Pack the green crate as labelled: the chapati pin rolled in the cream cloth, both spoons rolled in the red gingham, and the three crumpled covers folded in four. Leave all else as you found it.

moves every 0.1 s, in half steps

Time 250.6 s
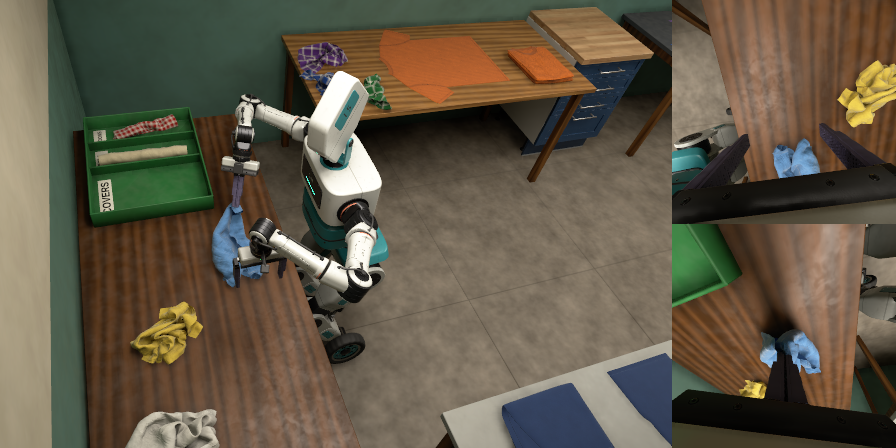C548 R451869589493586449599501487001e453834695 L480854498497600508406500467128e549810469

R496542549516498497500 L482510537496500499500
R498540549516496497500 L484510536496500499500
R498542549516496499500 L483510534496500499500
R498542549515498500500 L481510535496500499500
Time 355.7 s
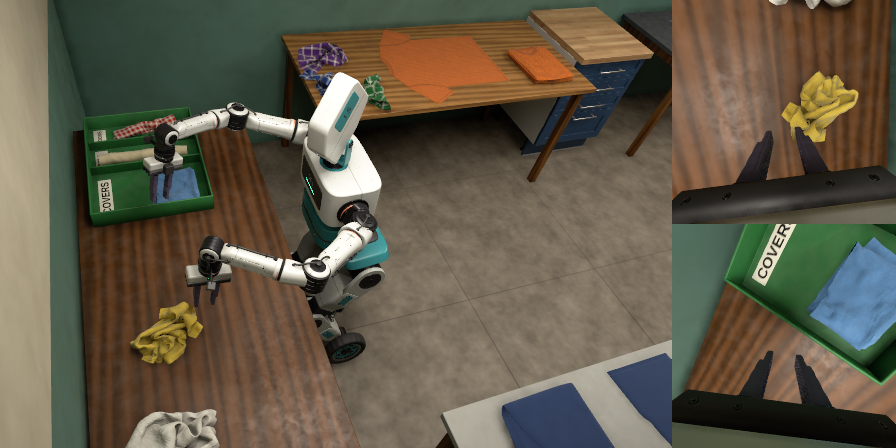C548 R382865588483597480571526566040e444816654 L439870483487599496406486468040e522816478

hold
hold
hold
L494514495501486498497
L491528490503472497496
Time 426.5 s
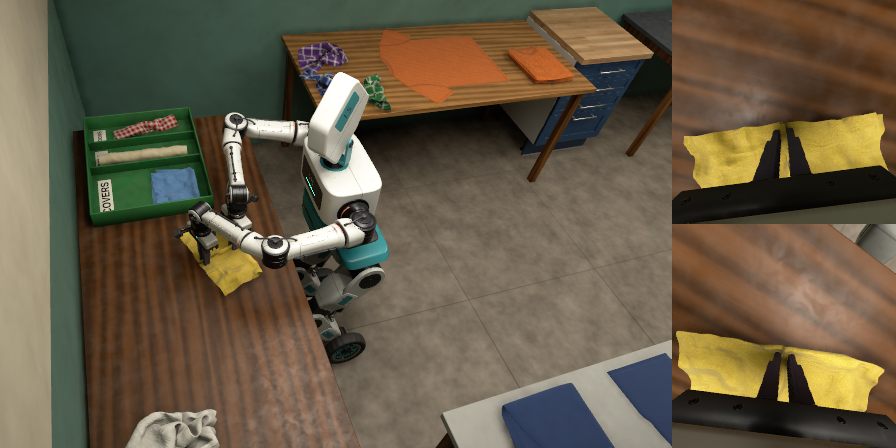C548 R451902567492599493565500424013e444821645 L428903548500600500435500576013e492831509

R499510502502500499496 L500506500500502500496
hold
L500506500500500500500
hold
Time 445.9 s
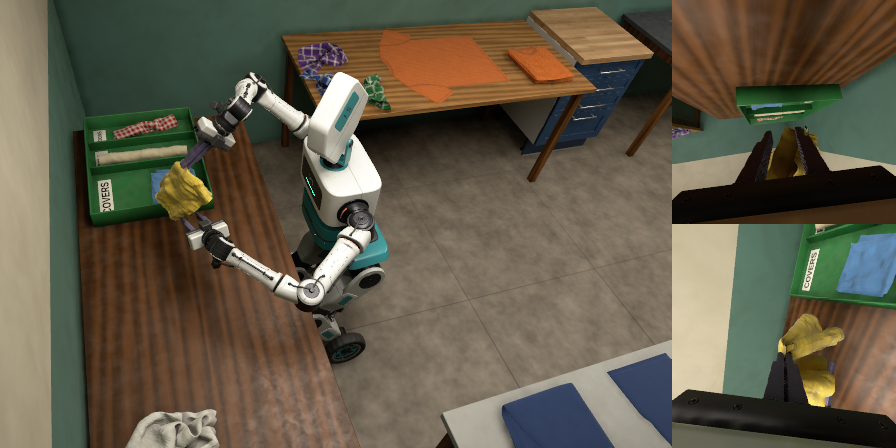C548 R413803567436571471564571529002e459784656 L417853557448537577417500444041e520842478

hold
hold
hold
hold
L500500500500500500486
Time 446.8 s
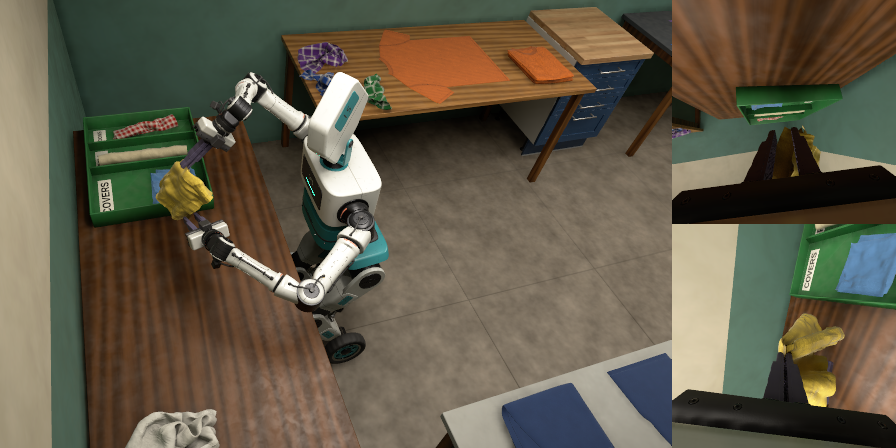C548 R413803567436571471564571529002e459784656 L417853557448537577417500444019e520842478

L500500500500500500490
L500500500500500500493
hold
L500500500500500500494
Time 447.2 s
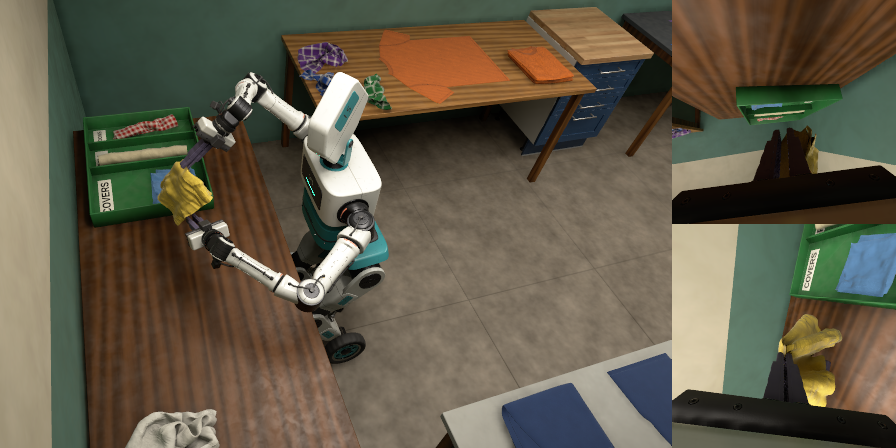C548 R413803567436571471564571529002e459784656 L417853557448537577417500444003e520842478

L500500500500500500494
L500500500500500500495
hold
hold
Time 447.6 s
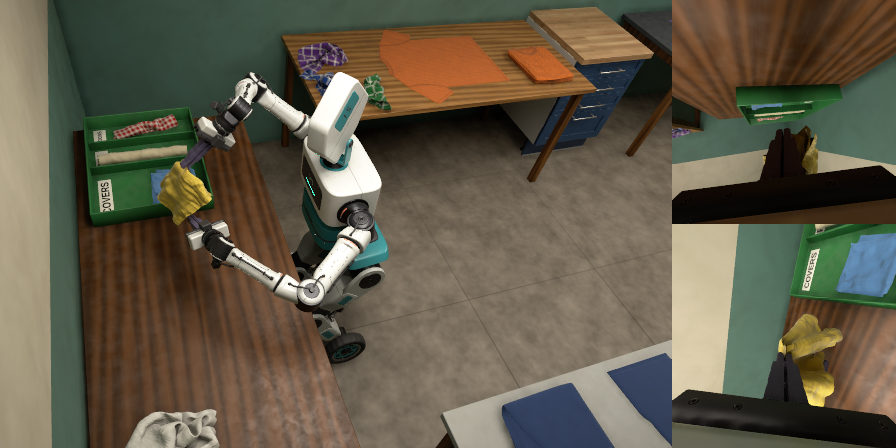C548 R413803567436571471564571529002e459784656 L417853557448537577417500444001e520842478

hold
hold
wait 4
L510482484486504502500
L518466469475506506500
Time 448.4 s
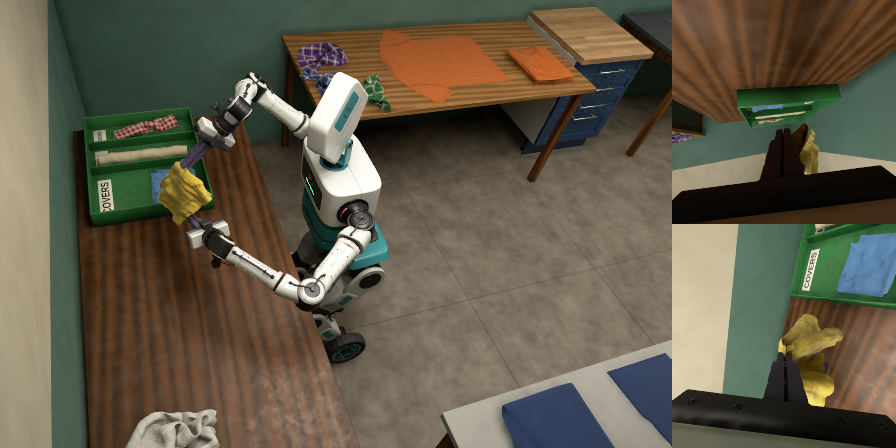C548 R413803567436571471564571529002e459784656 L418850555448542575416495445001e521840477

L520458463471508507500
L520460463470508505500
L520460463470508505500
L521460464471508507500
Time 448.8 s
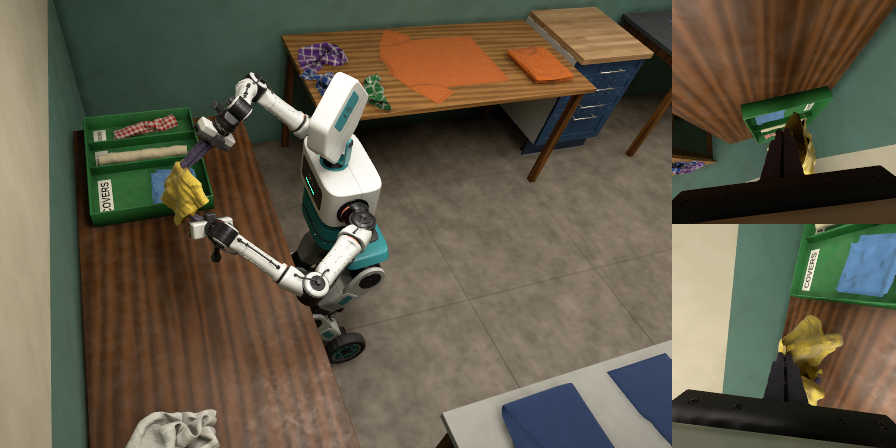C548 R413803567436571471564571529002e459784656 L423842547451556567414479453001e522830476

L520460463471506507500
L519460465471506507500
L515454474469504509500e507448504
L512448484469500514500
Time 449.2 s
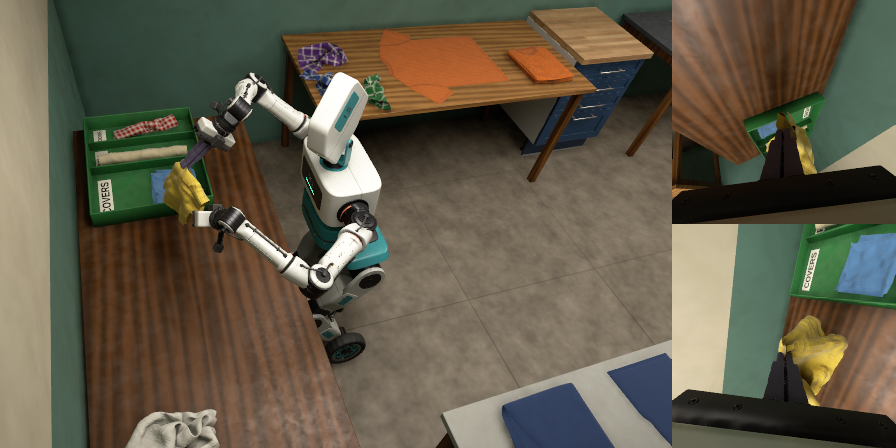C548 R413803567436571471565571529002e459784656 L426832540448566554415464463001e524820476

L511444488469498516500
L511442488469496516500
L511442488469498514500
L511442488469498514500
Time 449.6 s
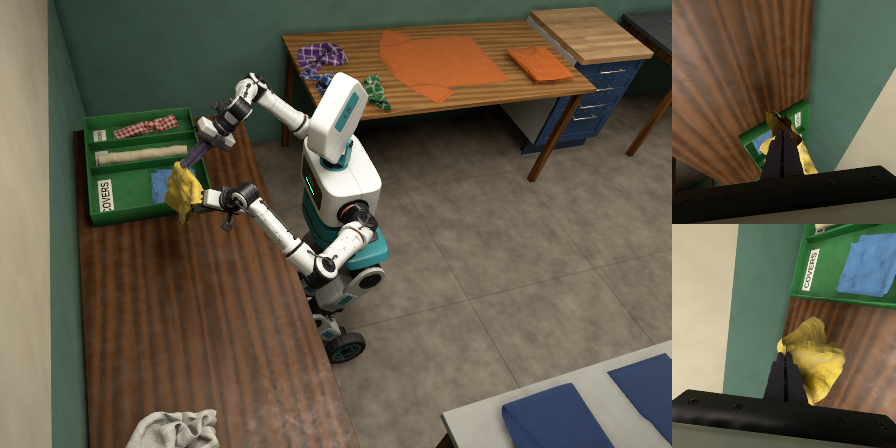C548 R413803567436571471564571529002e460784656 L429819537439571536420446472001e525810478

L511442488469498516500
L513442488469498516500
L511442488469496516500e511452515
R500500500500500500527 L511440488469496516500
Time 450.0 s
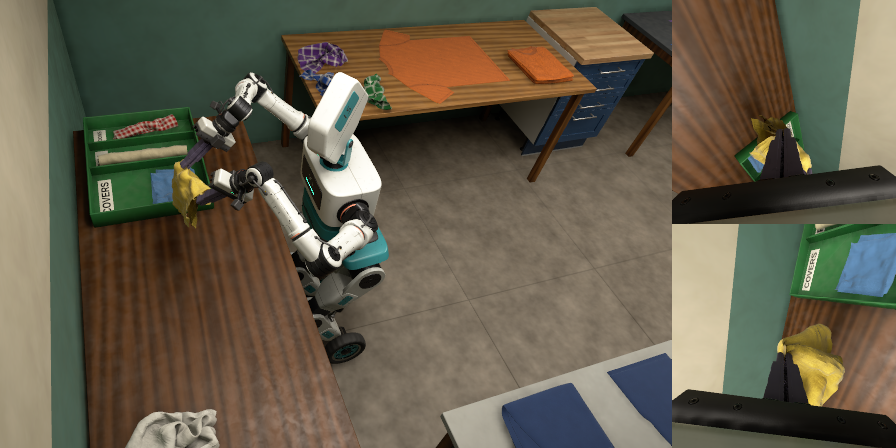C548 R413803567436571471564571529002e459784656 L431806534430569518429432485001e527800481

L511442495474500518500
R501498502500500500534 L506446500481502518500
R501492516502500499500 L502456501486500517500
R504484534501500498530 L502462506490500514500
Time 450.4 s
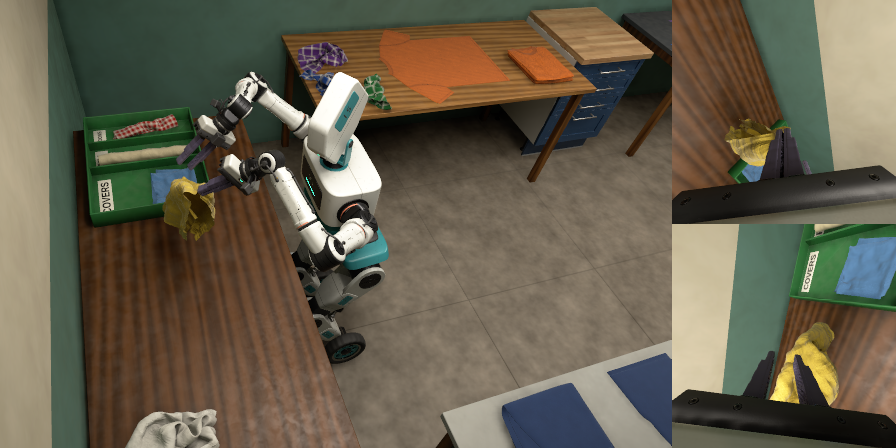C548 R414802570436571471565570530043e460784657 L433795534421561509438422496001e529795483

R507482542501500496500 L502466506491500513500
R505480543503500495507 L502466506491500513500
R506482540503500495500 L501466504491500511500
R506486540500500494500 L501466504491502511500
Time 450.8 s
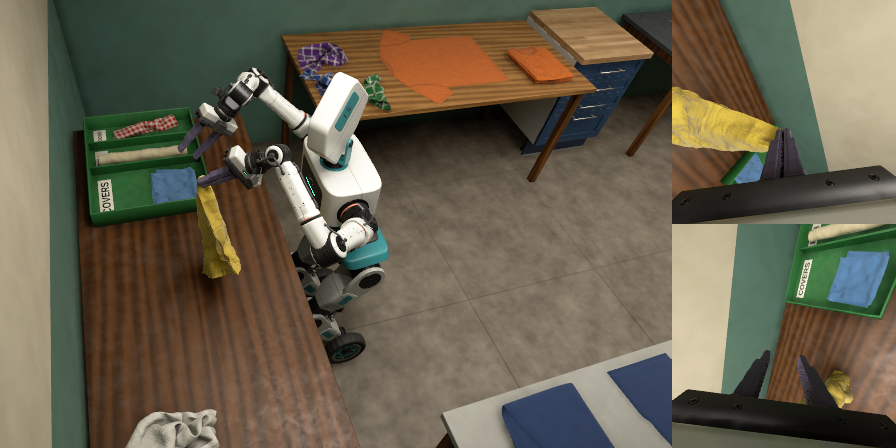C548 R415798579439574472567567530050e460783663 L433787535416555505445416501001e530792484

R505510543496496487500 L500466508495506510500
R504532541491494478504 L499468511500508508500
R502544539488492474500 L498468513502510508500e506496500
R503544539488490474503 L498466513502512508500
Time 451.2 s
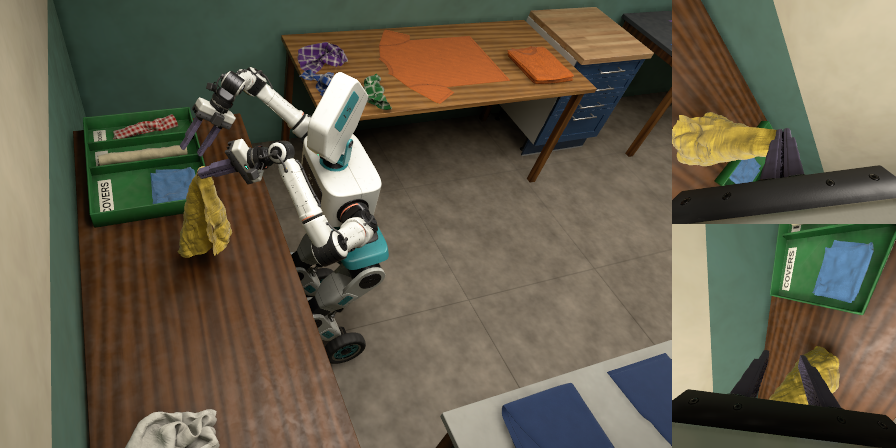C548 R416805588453580463576558529057e458790674 L433780538414549510451413505001e530791485

R505542538487492472500e491542553 L499466511500512508500
R505542538487492472500e495540554 L499466511500512508500
R506542540488492474500 L499466511502512508500
R506542540488492474505 L500468513502512508500
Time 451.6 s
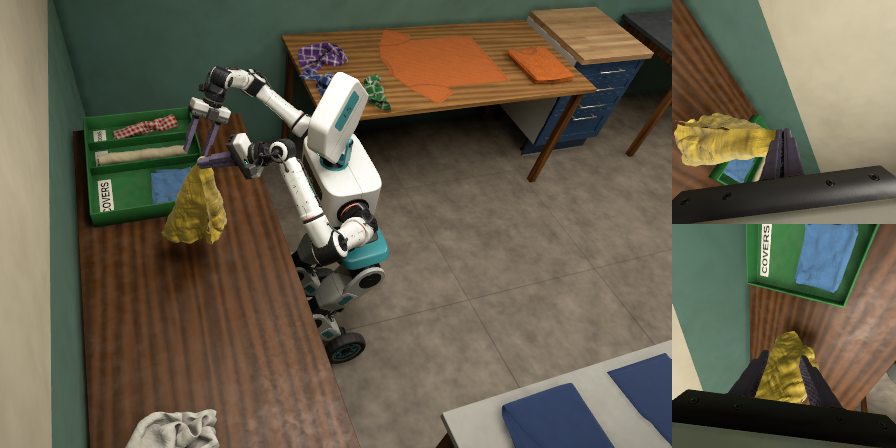C548 R417814597472584453584545530062e456799686 L433772540412544519457410508001e530791485

R506542540487490472500 L502468512500512508500
R507542536485492473500 L501470510500512506500
R508544519484496476500 L500480506
R511550501484498476503 L499494502501502502500
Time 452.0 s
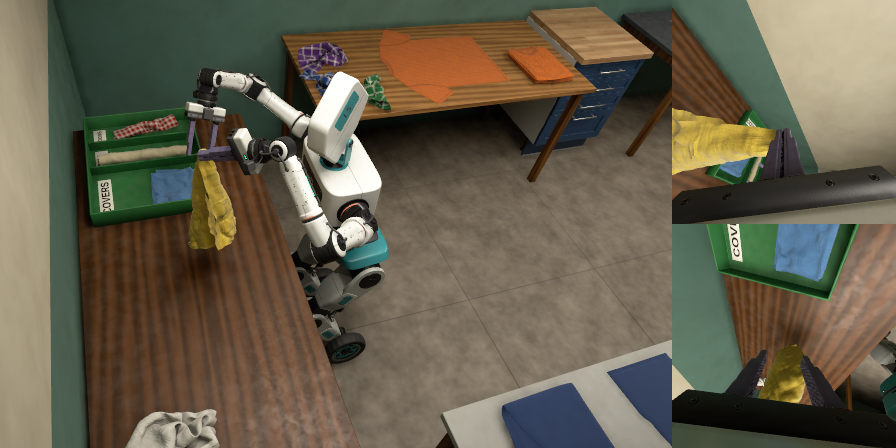C548 R419824603491581442590531529065e457810695 L433767542412541525461409511001e529791485

R512552492484500476500
R514552492482500476500
R512552492482500476500
R511550495482500476503e512534526
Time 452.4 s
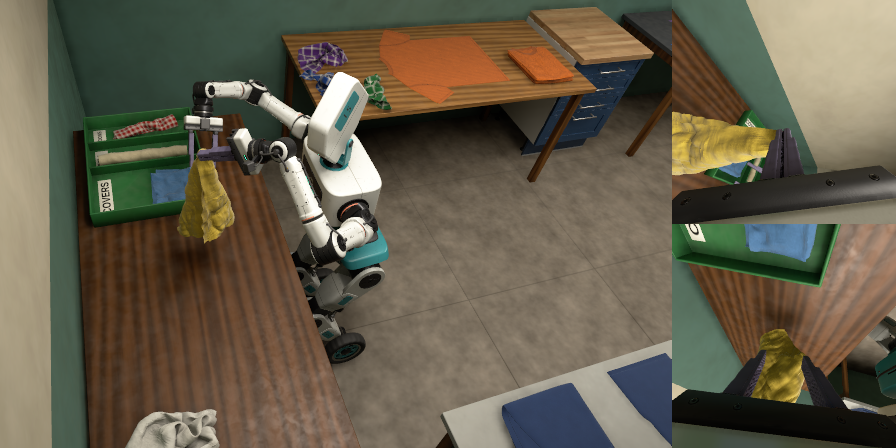C548 R422836601506573431595517526068e457820700 L433767542412540525461409511001e529791485

R512550492482500476500
R512550492482500476500
R510550493482500476500
R511546495483500478500
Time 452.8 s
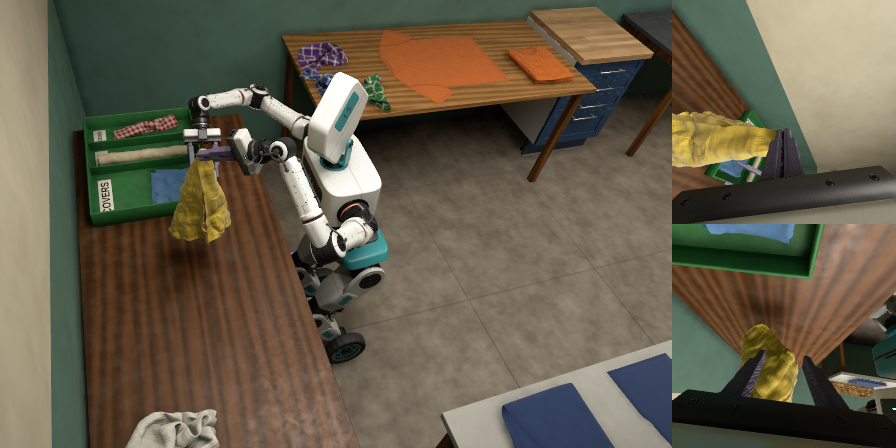C548 R424847599518560422597503525068e460828704 L433767542412540525461409511001e529791485

R508528498490500486500
R502508499
hold
hold
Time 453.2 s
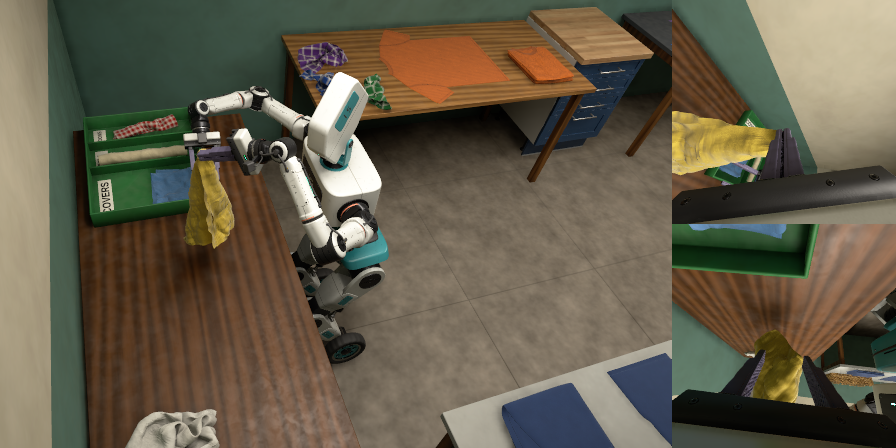C548 R425849599520557420597500525068e461831706 L433767542412540525461409511001e529791485

hold
hold
hold
hold
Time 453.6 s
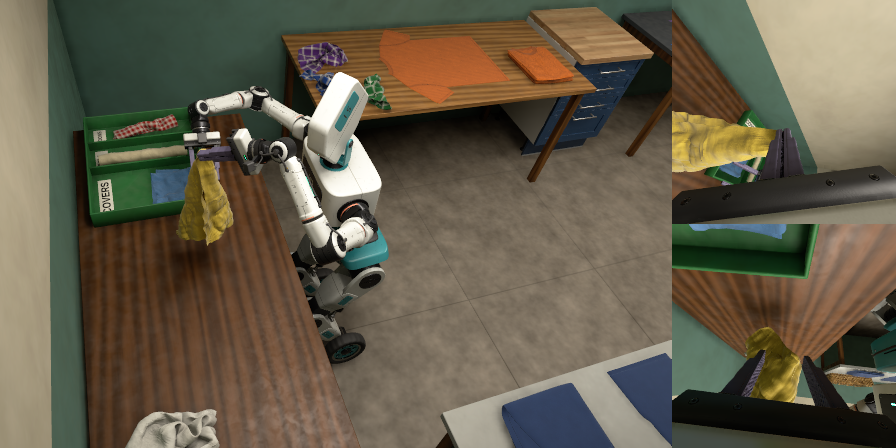C548 R425849599520557421597500525068e461831706 L433767542412540525461409511001e529791485

hold
hold
hold
hold
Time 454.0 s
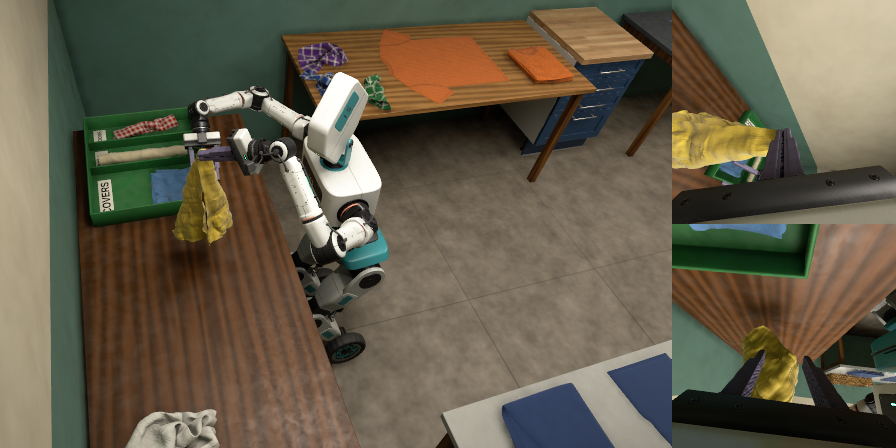C548 R425849599520557421597500525068e461831706 L433767542412540525461409511001e529791485

hold
hold
hold
hold
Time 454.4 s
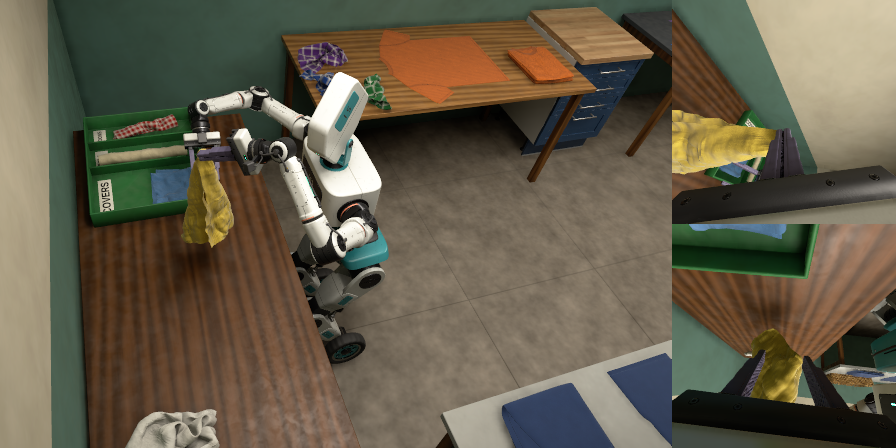C548 R425849599520557421597500525068e461831706 L433767542412540525461409511001e529791485

hold
hold
hold
hold
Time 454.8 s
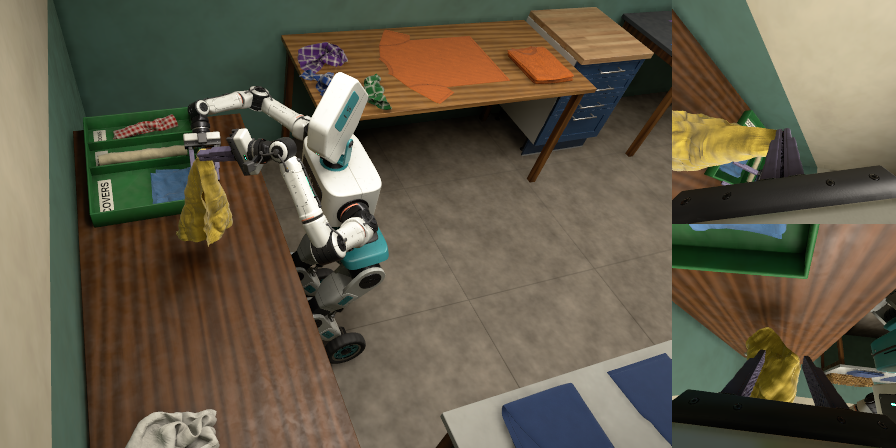C548 R425849599520557421597500525068e461831706 L433767542412540525461409511001e529791485

hold
hold
hold
hold
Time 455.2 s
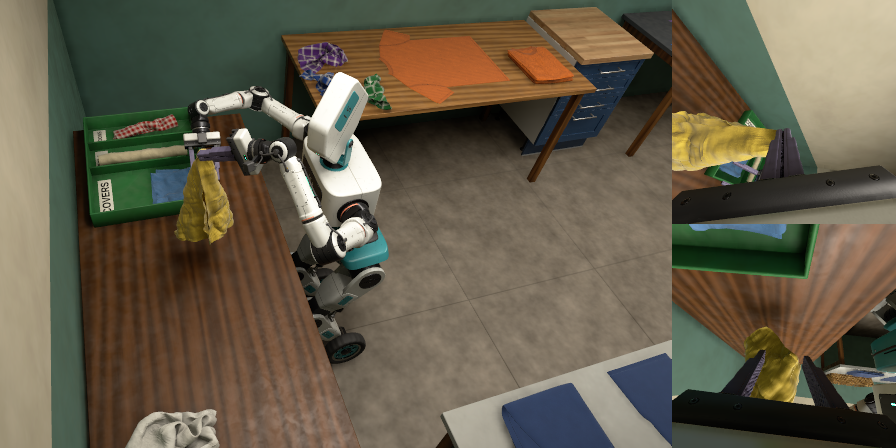C548 R425849599520557421597500525068e461831706 L433767542412540525461409511001e529791485

hold
hold
hold
hold
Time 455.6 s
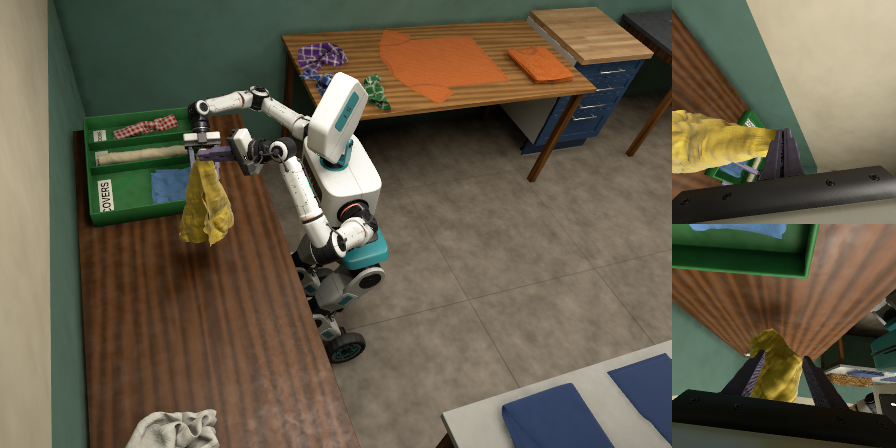C548 R425849599520557421597500525068e461831706 L433767542412540525461409511001e529791485

hold
hold
hold
hold
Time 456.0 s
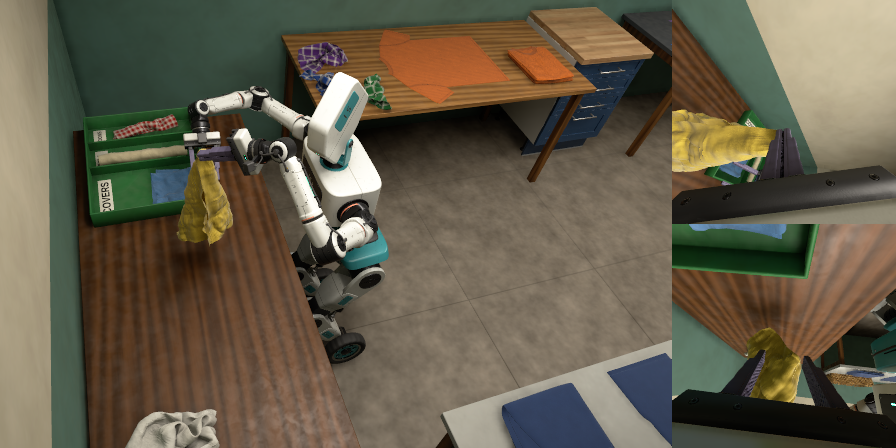C548 R425849599520557421597500525068e461831706 L433767542412540525461409511001e529791485

hold
hold
hold
hold
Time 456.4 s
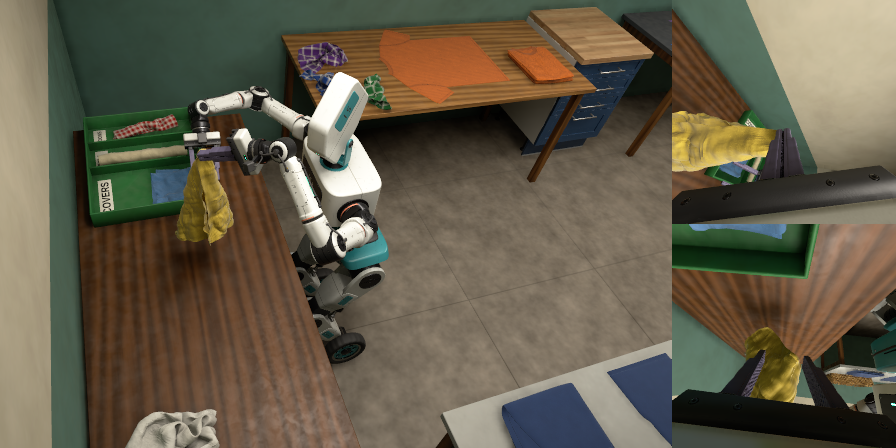C548 R425849599520557421597500525068e461831706 L433767542412540525461409511001e529791485

hold
hold
hold
hold
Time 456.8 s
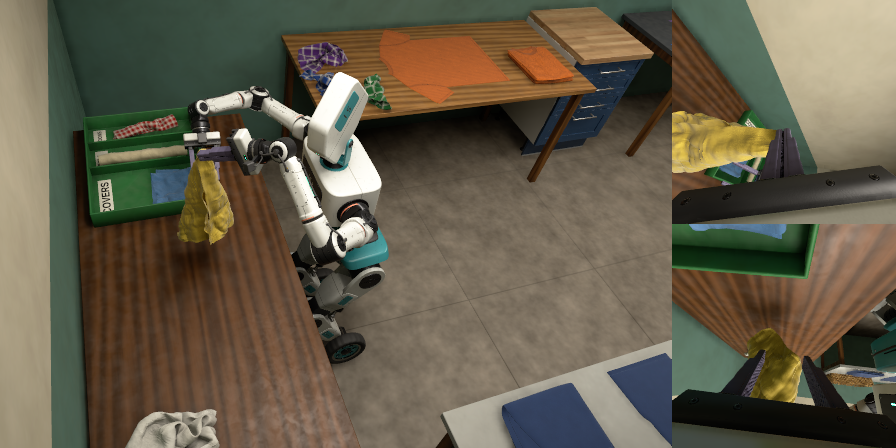C548 R425849599520557421597500525068e461831706 L433767542412540525461409511001e529791485

hold
hold
hold
hold
hold
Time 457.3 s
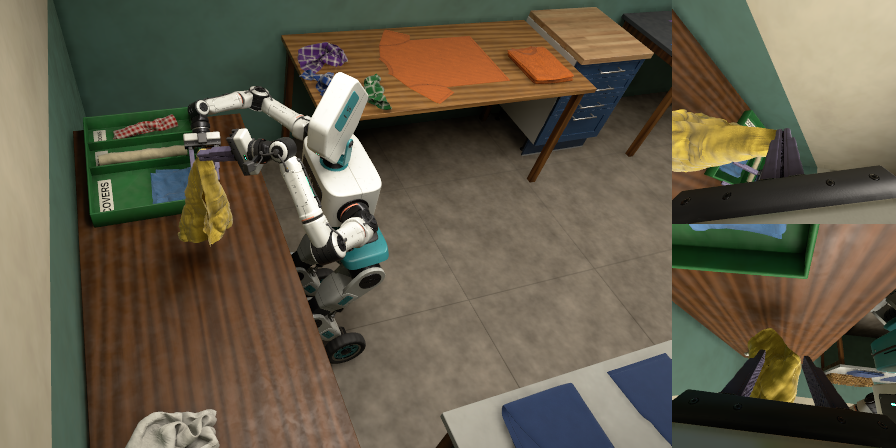C548 R425849599520557421597500525068e461831706 L433767542412540525461409511001e529791485

hold
hold
hold
hold
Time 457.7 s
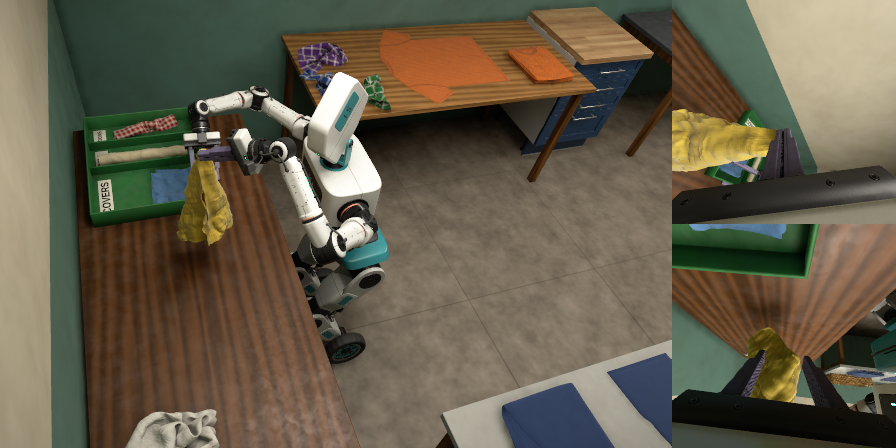C548 R425849599520557421597500525068e461831706 L433767542412540525461409511001e529791485

hold
hold
hold
hold
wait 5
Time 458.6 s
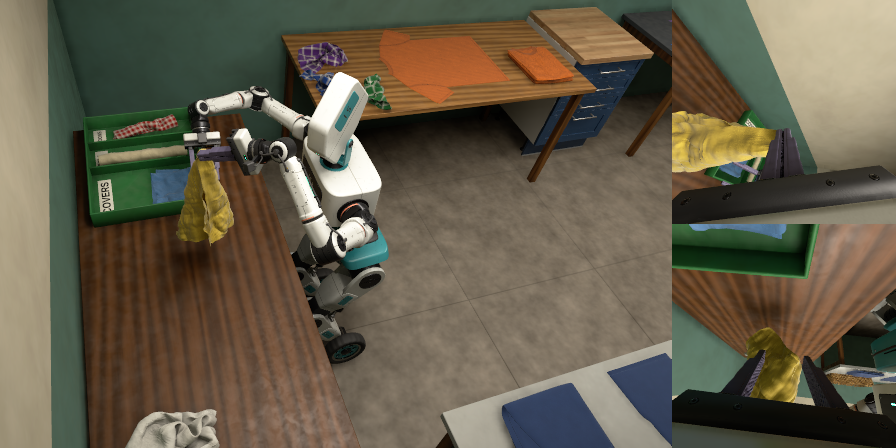C548 R425849599520557421597500525068e461831706 L433767542412540525461409511001e529791485

hold
hold
hold
hold
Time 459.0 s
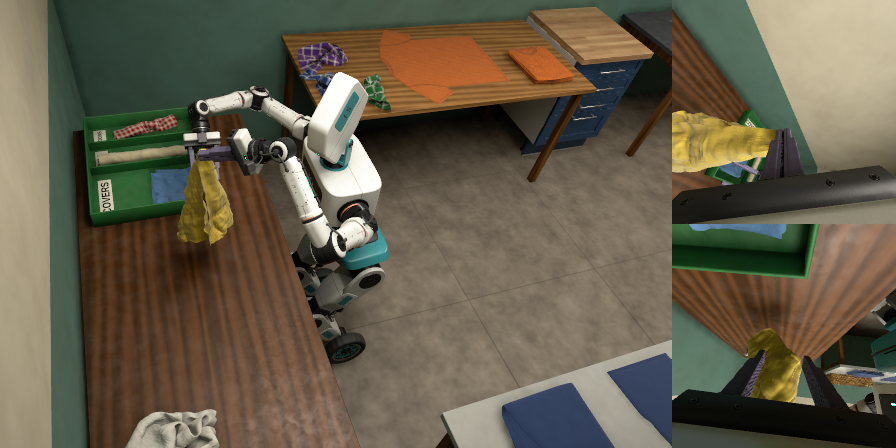C548 R425849599520557421597500525068e461831706 L433767542412540525461409511001e529791485

hold
hold
L500500500521490494500
L500500500540480488500
L501498502548478487500
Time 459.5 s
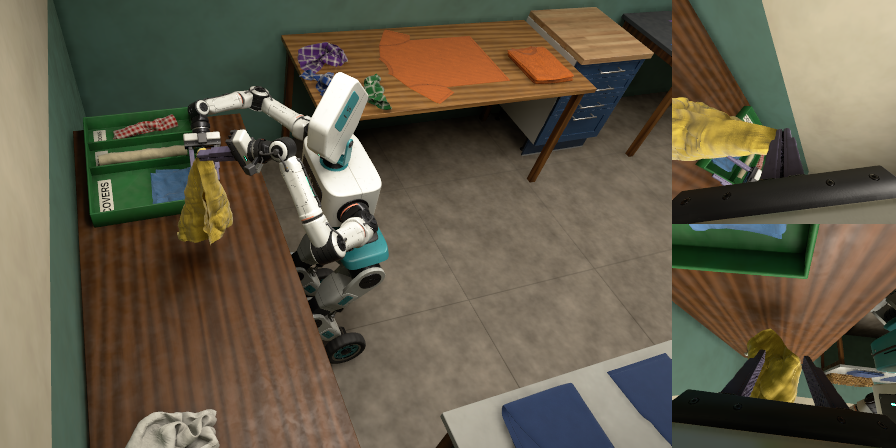C548 R425849599520557421597500525068e461831706 L433767542412541524456410494001e529791485

L500498500548478487500e506496498
L499500498548478487500
L502500499548478487500
L500502500548478485500
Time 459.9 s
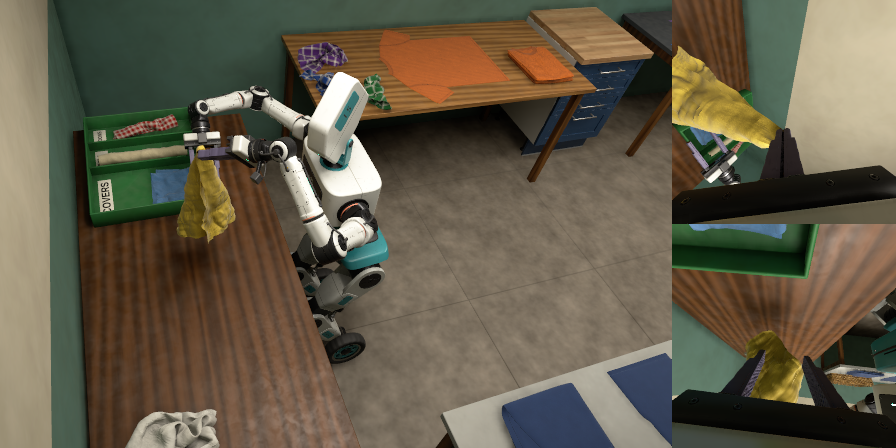C548 R425849599520557421597500525068e461831706 L433767542412540525453425454001e530791485

L500500500548478485500
L500500500548478487500
L500500500548478487500
L500500500548478485500e505494503
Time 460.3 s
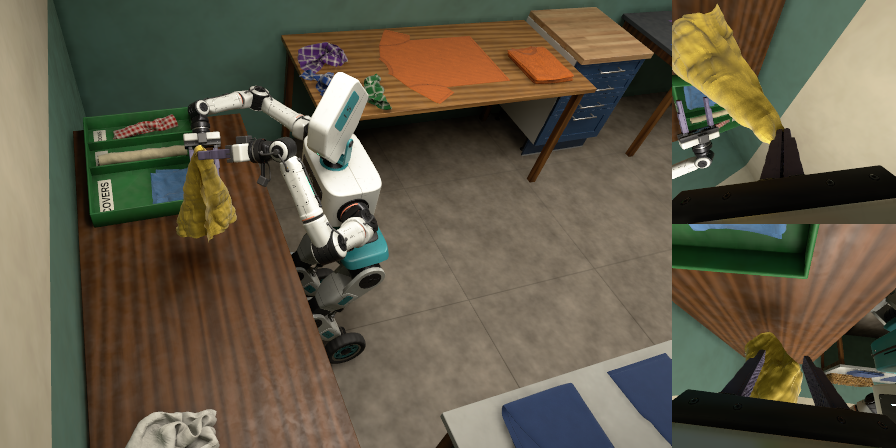C548 R425849599520557421597500525068e461831706 L433767542412540525457453423001e530791485

L500500500548478485500
L500498500548478487500
L500500500548478487500
L500500500548478487500
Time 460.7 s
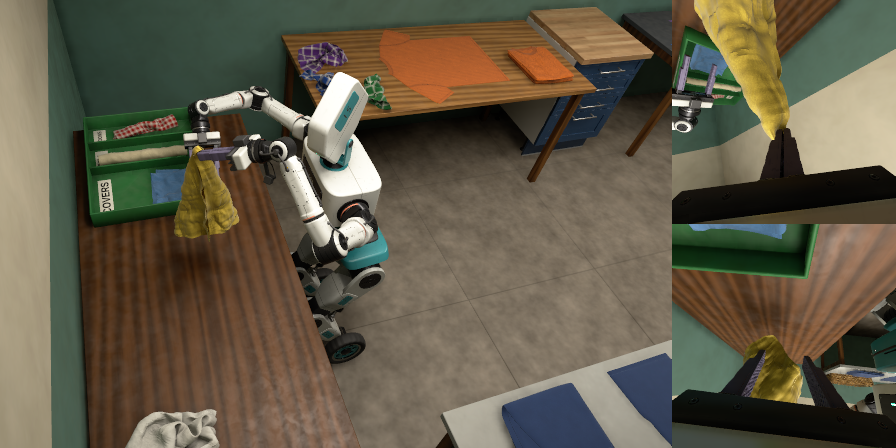C548 R425849599520557421597500525068e461831706 L433767542412541525468489406001e530790485

L501500502548478487500
L500500500548478485500
L500500500548478485500e505494503
L500498500548478487500
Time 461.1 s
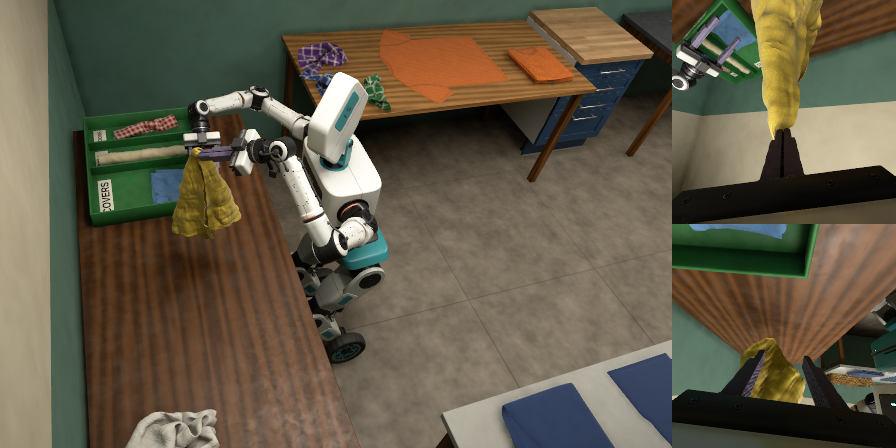C548 R425849599520557421597500525068e461831706 L433767542412541525486527405001e531790485

L500498500548478487500
L500502500548478485500
L500502500548478485500
L500500500548478487500
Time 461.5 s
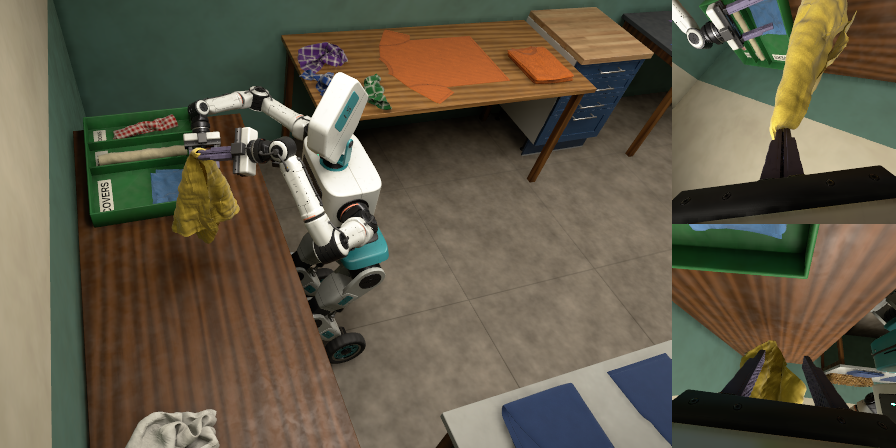C548 R425849599520557421597500525068e460831706 L433767542412541525506561421001e531790485

L500500500548478487500
L500500500548478487500e506494500
L500500500548478485500
L500500500548478485500
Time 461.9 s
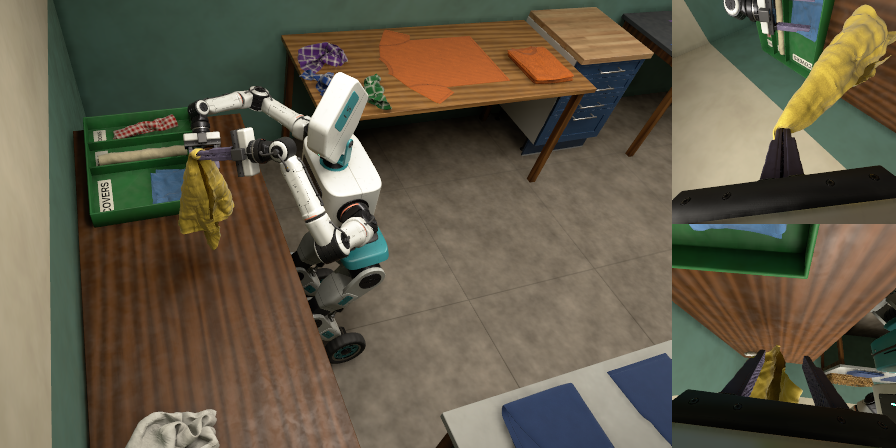C548 R425849599520557421597500525068e460831706 L433767542412541525525583451001e532789485

L501500502545478488500
L501500502527486494500
L500498500510496497500
hold
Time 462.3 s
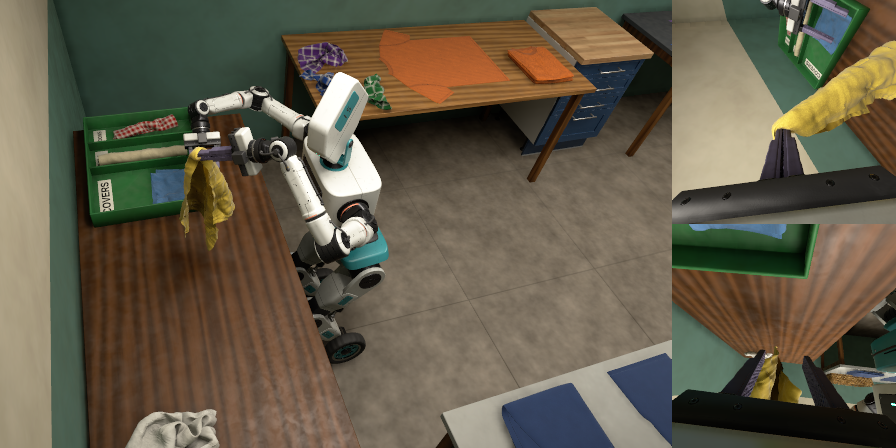C548 R425849599520557421597500525068e461831706 L433767542412541525534590473001e532789485

L500500500
hold
hold
hold
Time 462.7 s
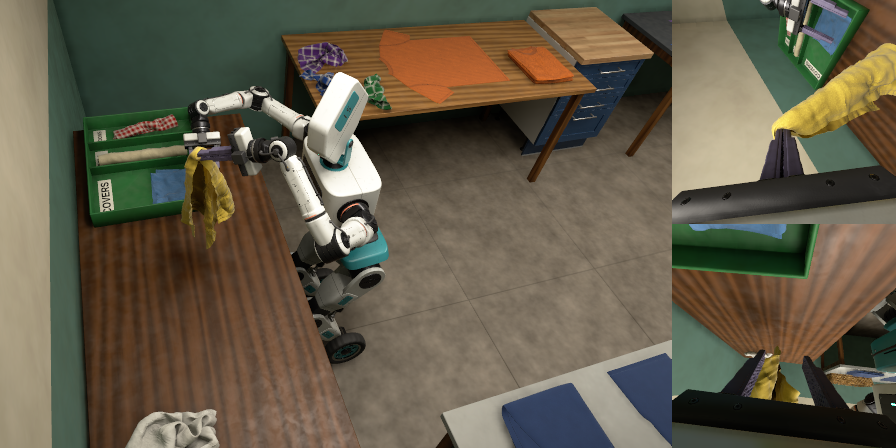C548 R425849599520557421597500525068e461831706 L433767542412541525534590472001e532789485

hold
hold
hold
hold
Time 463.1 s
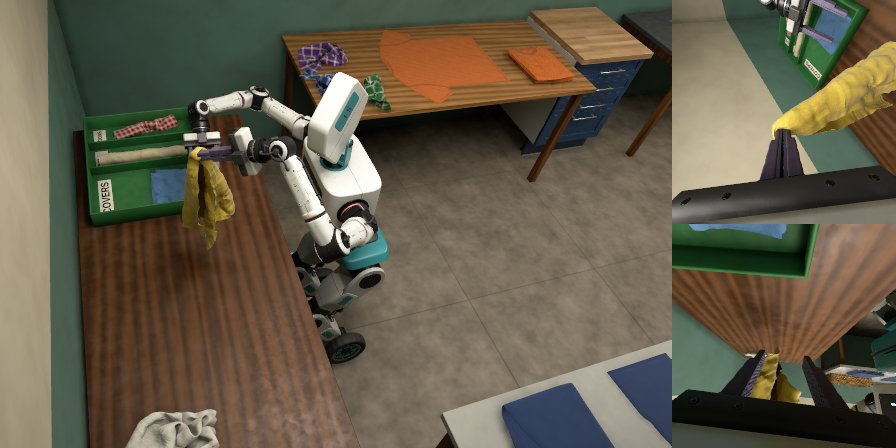C548 R425849599520557421597500525068e461831706 L433767542412541525534590472001e532789485

hold
hold
hold
hold
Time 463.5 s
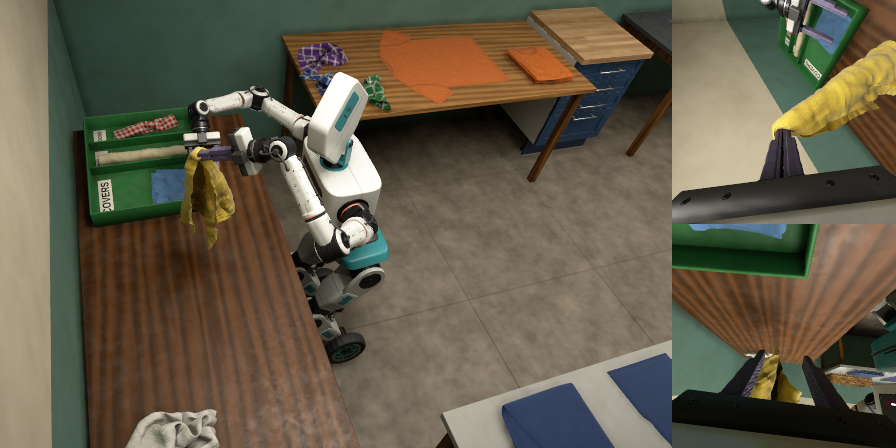C548 R425849599520557421597500525068e461831706 L433767542412541525534590472001e532789485

hold
hold
hold
hold
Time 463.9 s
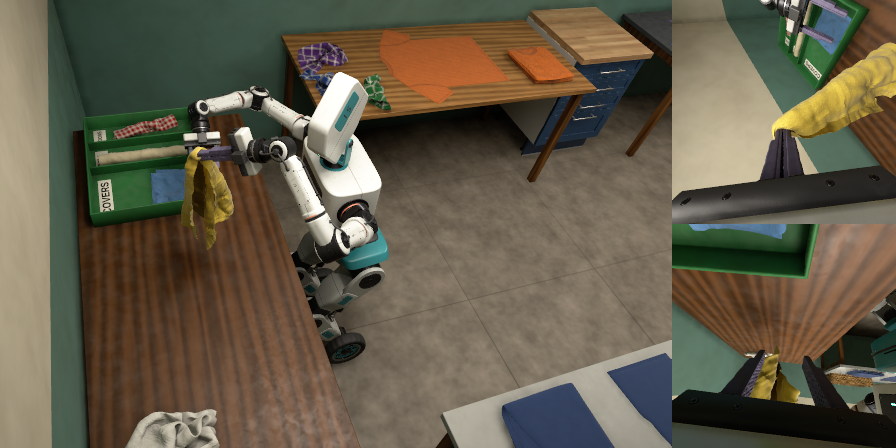C548 R425849599520557421597500525068e461831706 L433767542412541525534590472001e532789485

hold
hold
hold
hold
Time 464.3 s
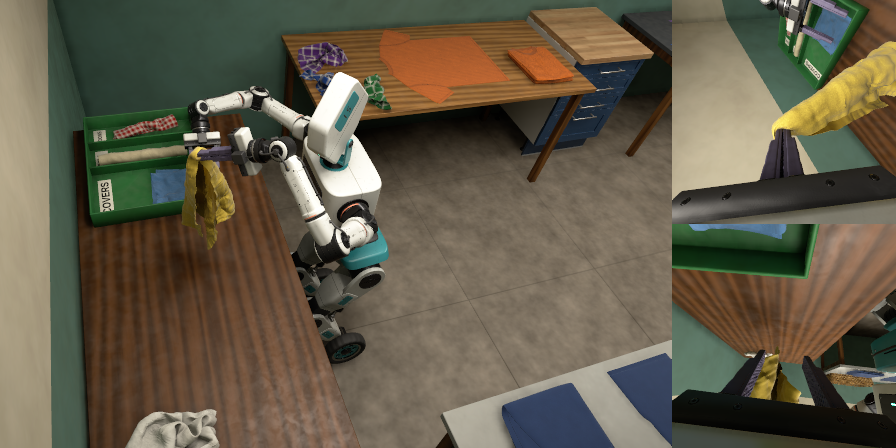C548 R425849599520557421597500525068e461831706 L433767542412541525534590472001e532789485

hold
hold
hold
hold
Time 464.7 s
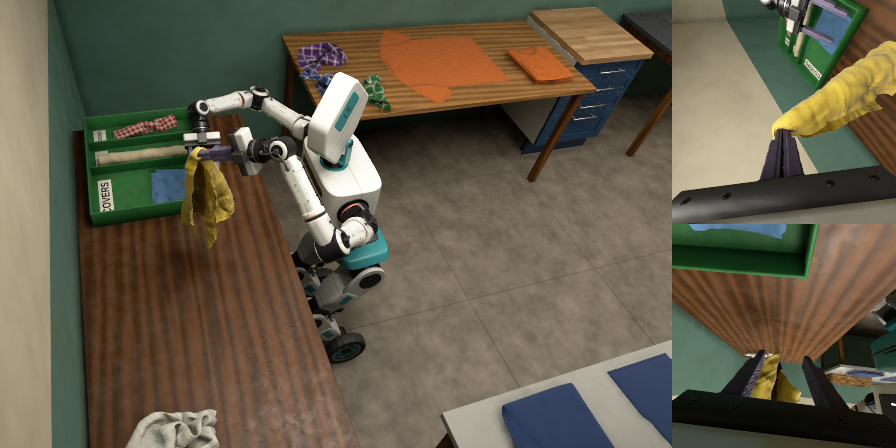C548 R425849599520557421597500525068e461831706 L433767542412541525534590472001e532789485

hold
hold
hold
hold
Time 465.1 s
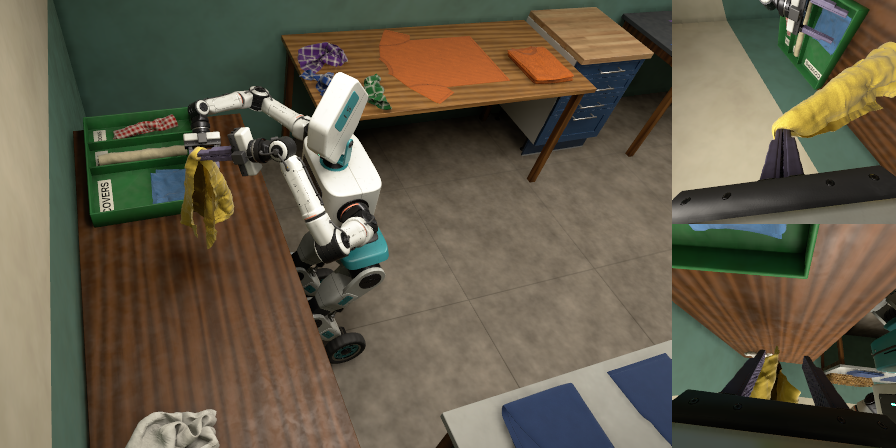C548 R425849599520557421597500525068e461831706 L433767542412541525534590472001e532789485

hold
hold
hold
hold
R500508500 L502508499498500488500
